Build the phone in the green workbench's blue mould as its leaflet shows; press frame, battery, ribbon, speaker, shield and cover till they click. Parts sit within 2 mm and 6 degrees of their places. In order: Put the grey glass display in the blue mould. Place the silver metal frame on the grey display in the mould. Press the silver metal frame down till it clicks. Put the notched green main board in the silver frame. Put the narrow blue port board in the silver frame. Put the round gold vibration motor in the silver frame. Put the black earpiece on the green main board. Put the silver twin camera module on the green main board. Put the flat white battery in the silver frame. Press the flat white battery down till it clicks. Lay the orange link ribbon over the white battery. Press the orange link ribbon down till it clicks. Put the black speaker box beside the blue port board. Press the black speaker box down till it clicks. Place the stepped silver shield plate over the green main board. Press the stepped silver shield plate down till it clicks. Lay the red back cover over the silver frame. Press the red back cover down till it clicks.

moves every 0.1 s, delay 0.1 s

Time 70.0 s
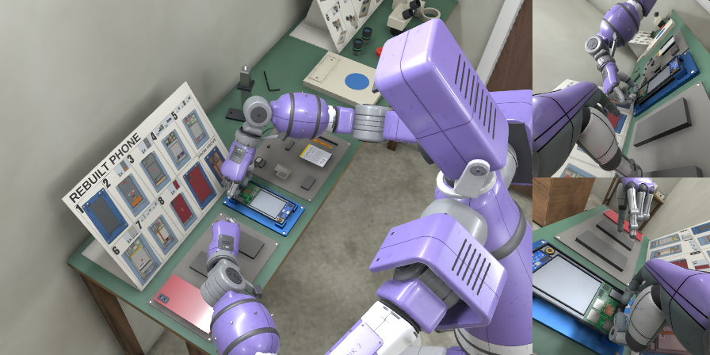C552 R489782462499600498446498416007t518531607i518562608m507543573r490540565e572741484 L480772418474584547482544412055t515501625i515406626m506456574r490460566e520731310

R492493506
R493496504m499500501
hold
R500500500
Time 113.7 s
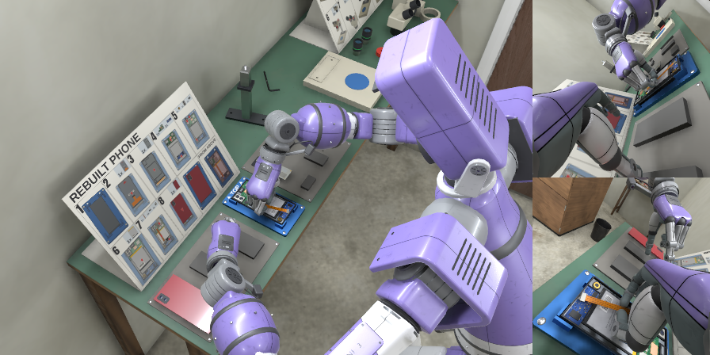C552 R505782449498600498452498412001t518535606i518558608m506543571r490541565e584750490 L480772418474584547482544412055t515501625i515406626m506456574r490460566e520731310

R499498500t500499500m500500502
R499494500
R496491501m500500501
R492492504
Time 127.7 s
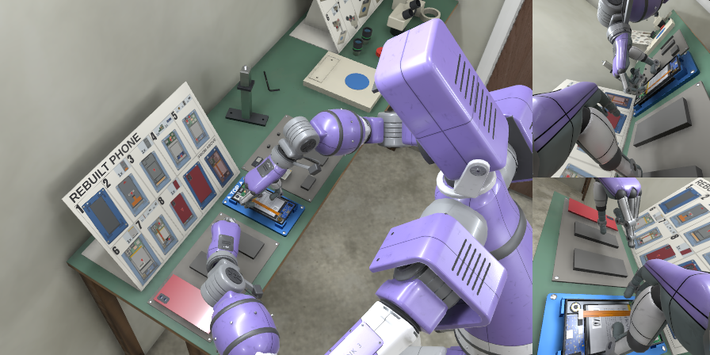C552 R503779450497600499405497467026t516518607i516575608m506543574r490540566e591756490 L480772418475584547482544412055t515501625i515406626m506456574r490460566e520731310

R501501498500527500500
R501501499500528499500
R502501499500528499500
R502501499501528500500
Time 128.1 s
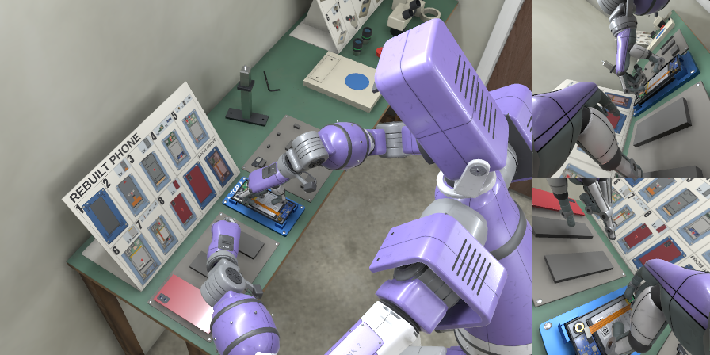C552 R504780449497600500400497503026t516518606i516575608m506543574r490540566e590759485 L480772418475584547482544412055t515501625i515406626m506456574r490460566e520731310

R502501499501528500500
R502501499500527500500
R502502499500525500500e489503482
R501504499501516499500
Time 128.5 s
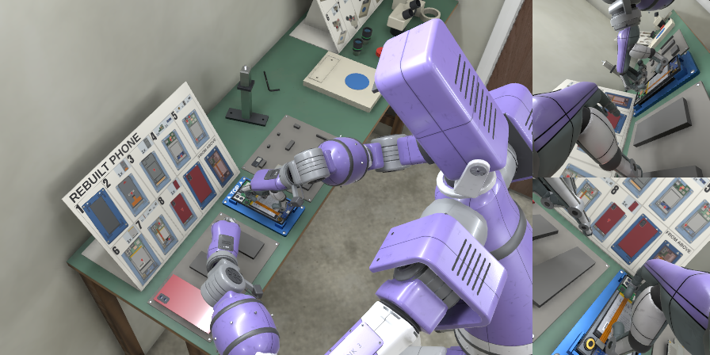C552 R505780449497600501410497543026t516518606i516575608m506543574r490540566e586763476 L480772418474584547482544412055t515501625i515406626m506456574r490460566e520731310

R500505500
R500505500
R500505500500500500500
hold
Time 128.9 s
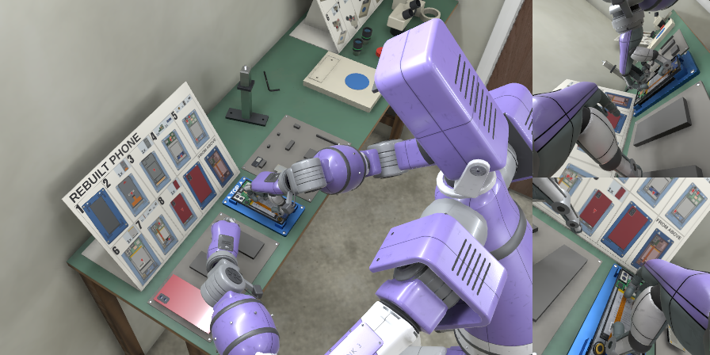C552 R505782449498600502417497556026t516518606i516575608m506543574r490540566e585763473 L480772418474584547482544412055t515501625i515406626m506456574r490460566e520731310

R500502500
R500502501500498500500
R501502502500497500500
R502502502500497500500i500501500
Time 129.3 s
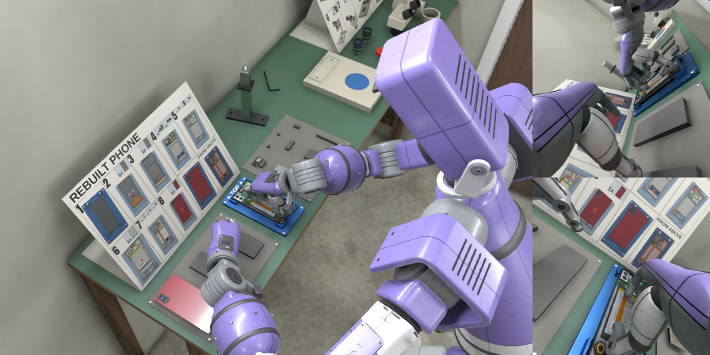C552 R505782449498600502417497555026t516518606i516575608m506543574r490540566e585763474 L480772418474584547482544412055t515501625i515406626m506456574r490460566e520731310

R502502502500497500500
hold
R500501501t500500501
R500498500
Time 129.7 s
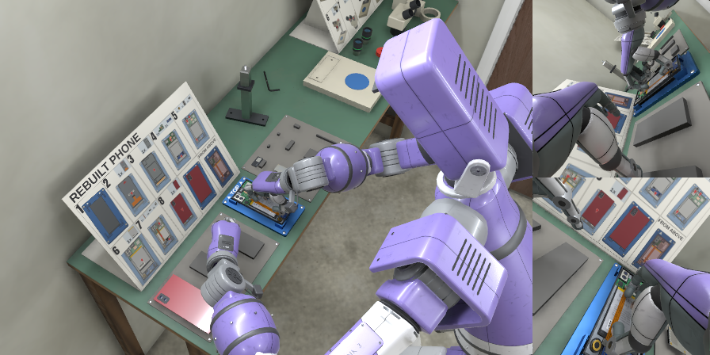C552 R505782450497600502415497552026t516518606i516576607m506543574r490540566e586764475 L480772418474584547482544412055t515501625i515406626m506456574r490460566e520731310

R501496500
R502494503500499500500
R503494506
R504495508t500500499
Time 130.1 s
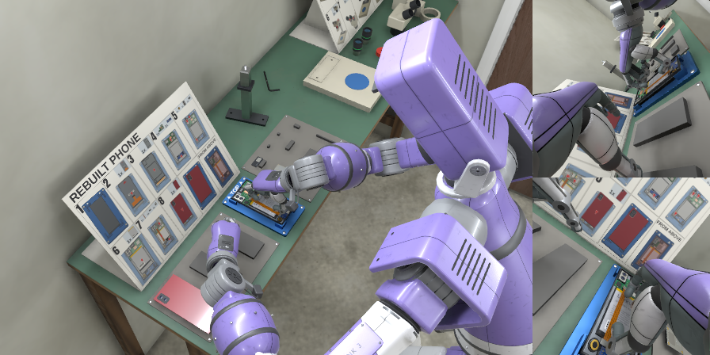C552 R506780451497600502414497552027t516518607i516576607m506543574r490540566e586763476 L480772418475584547482544412055t515501625i515406626m506456574r490460566e520731310

R504495506
R502497503
hold
R500500501
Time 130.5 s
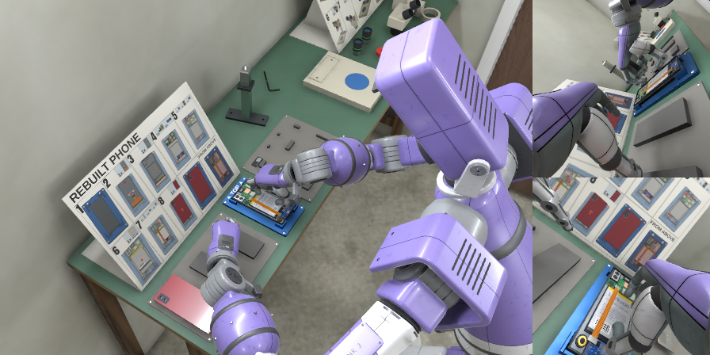C552 R507779453497600502414497552027t516518606i516576607m506543574r490540566e587763477 L480772418474584547482544412055t515501625i515406626m506456574r490460566e520731310

hold
hold
hold
R497503496500502500500
R495505492500503500500
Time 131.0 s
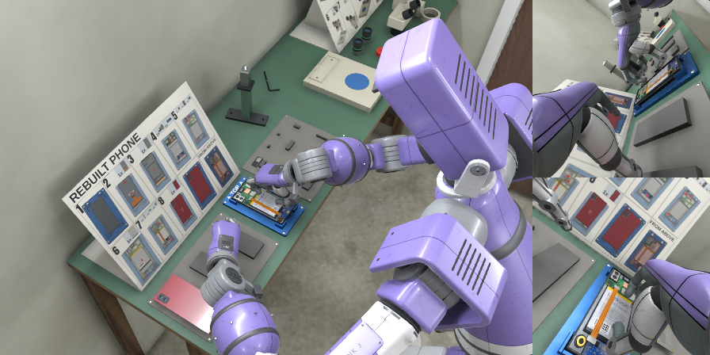C552 R507779453497600502415497552027t516518606i516576607m506543574r490540566e587763477 L480772418474584547482544412055t515501625i515406626m506456574r490460566e520731310

R495505491500503500500
R496505492500502500500
R497504495
R499503498500501500500
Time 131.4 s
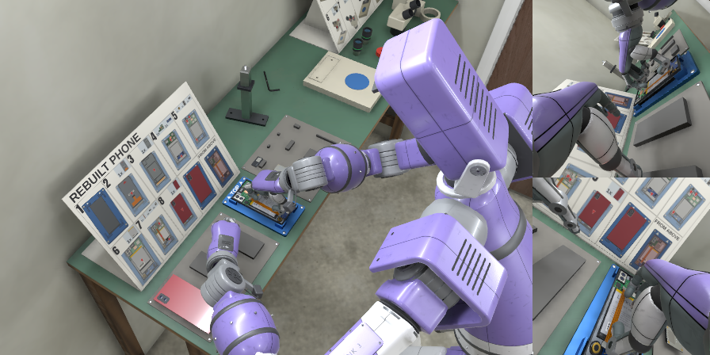C552 R505781449498600502417497555027t516518606i516576607m506543574r490540566e585763474 L480772418474584547482544412055t515501625i515406626m506456574r490460566e520731310

R500504500
R500505500
hold
R500502501500499500500t501500500
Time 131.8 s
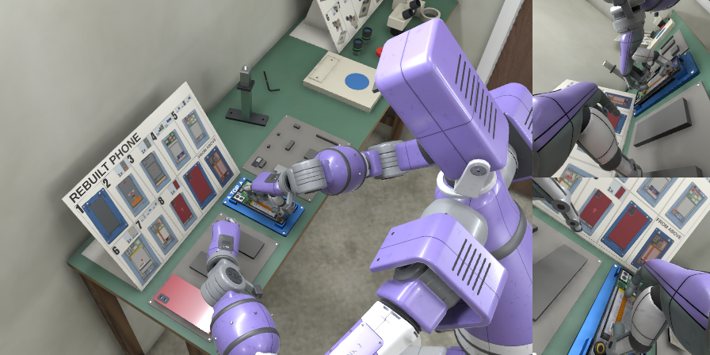C552 R505782449497600502417497556027t516518606i516576607m506543574r490540566e585764473 L480772418474584547482544412055t515501625i515406626m506456574r490460566e520731310

R501502502500497500500i500499501
R502502503500495500500
hold
R502502501t500500501
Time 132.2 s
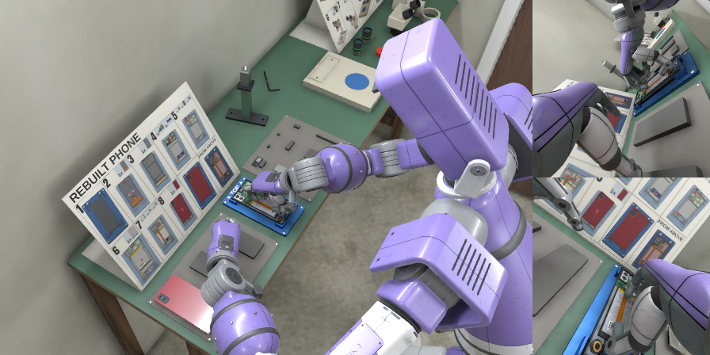C552 R505782450497600502415496552026t517518606i516575608m506543574r490540566e586764474 L480772418474584547482544412055t515501625i515406626m506456574r490460566e520731310

R501500500
R501497501
R502494504t499499501
R503493506t499500500
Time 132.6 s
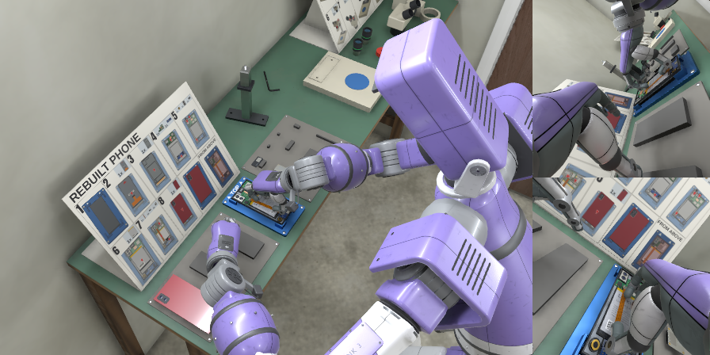C552 R506781450497600502414497552026t517518607i516575608m506543574r490540566e586764475 L480772418475584547482544412055t515501625i515406626m506456574r490460566e520731310

R504495507e501496508
R504496506
R502497504
hold
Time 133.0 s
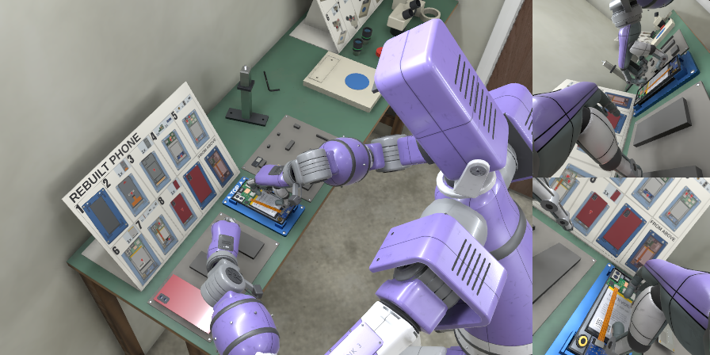C552 R507779453497600502414497552026t516518607i516575608m506543574r490540566e587763478 L480772418475584547482544412055t515501625i515406626m506456574r490460566e520731310

hold
hold
R498502496500498500500
R496505493500495500500
R496506493500494499500
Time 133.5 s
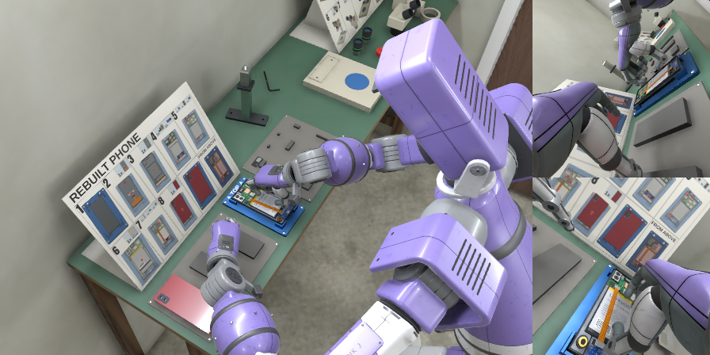C552 R506780451497600502413497549026t516519607i516575608m506543574r490540566e587763477 L480772418474584547482544412055t515501625i515406626m506456574r490460566e520731310

R497505494500495500500
R498503496
R499503499
R499504500
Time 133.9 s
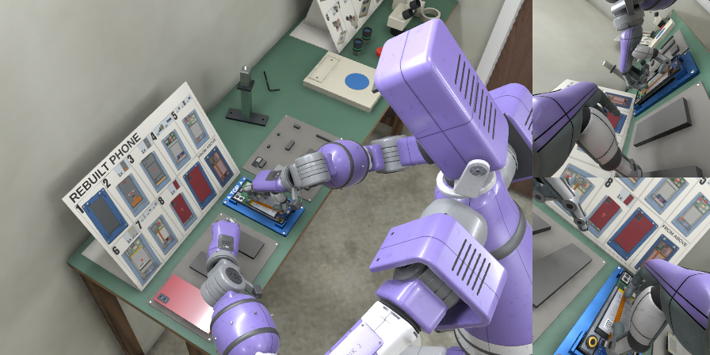C552 R505781450497600502411497545026t516519607i516575608m506543574r490540566e587763477 L480772418474584547482544412055t515501625i515406626m506456574r490460566e520731310

R500505500
Ri500501500
Ri500501500
R501503500500502499500
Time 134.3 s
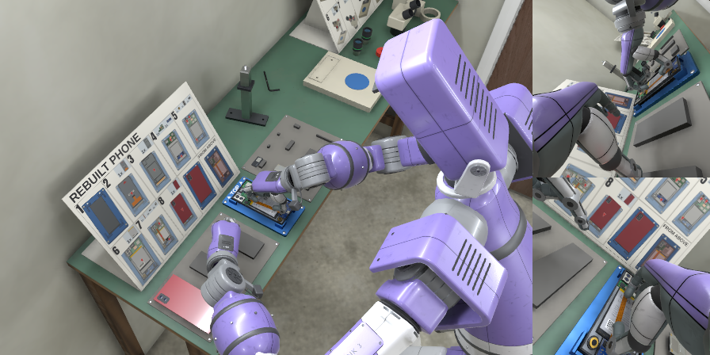C552 R505782450497600502411496545026t516519606i516575607m506543574r490540566e587763477 L480772418474584547482544412055t515501625i515406626m506456574r490460566e520731310

R501503500500504499500
R500503500500505499500t500499500
R500503500500505500500
R500503500500505500500
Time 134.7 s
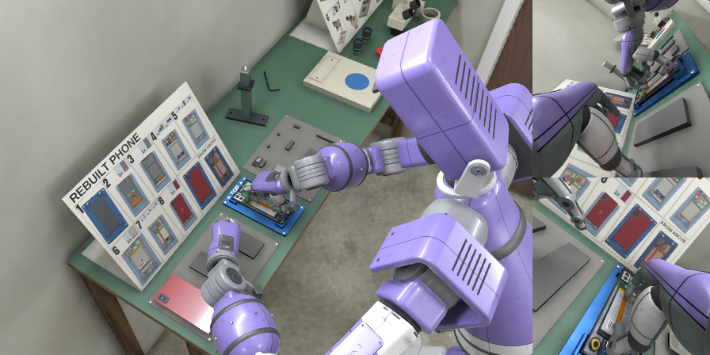C552 R505782450497600502414497550026t516519606i517575607m506543574r490540566e586764475 L480772418474584547482544412055t515501625i515406626m506456574r490460566e520731310

R501503500500505499500
Rt501499501
R500502500i499501501
R500499500
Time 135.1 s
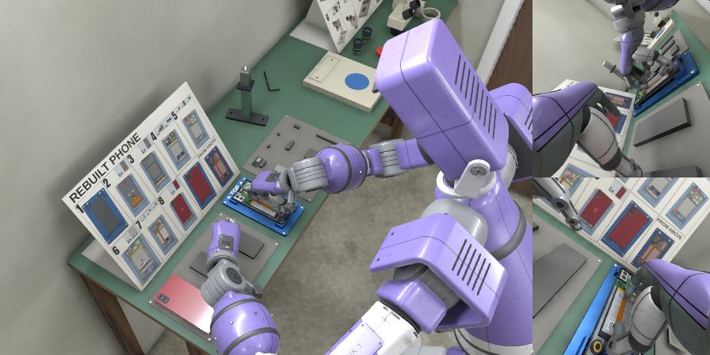C552 R505782450498600502416497554026t516519606i516575607m506543574r490540566e586764474 L480772418474584547482544412055t515501625i515406626m506456574r490460566e520731310

R501496500t501498501
R502494503500499500500
R504494506t500500499
R505495508500498500500t499501499i500500499
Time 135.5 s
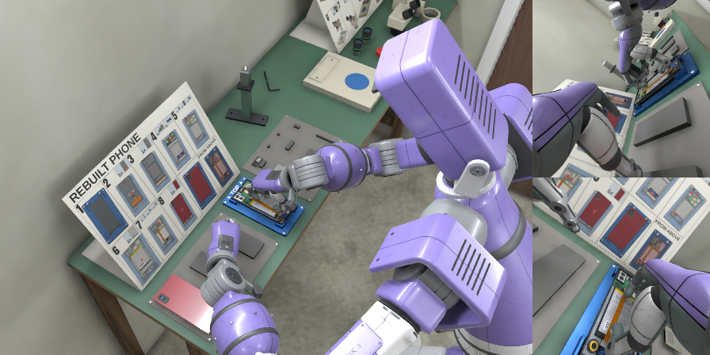C552 R506780451498600502416497553028t517517607i516576608m506543574r490540566e586763475 L480772418474584547482544412055t515501625i515406626m506456574r490460566e520731310

R504496507500498500500
R502497504
hold
hold
